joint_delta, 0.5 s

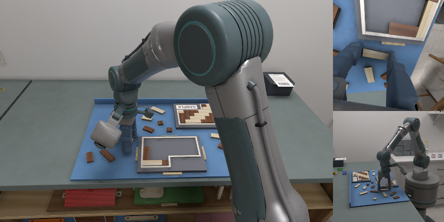R joints -19 26 103 8 58 -51, 494 191 29, -16 7 -98, -90 40 17, 64. Torso joints 29. Base. Camera -37 245 597, 75 -26 -61, -30 -95 4

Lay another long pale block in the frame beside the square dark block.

R499498506497492503494 B500500500
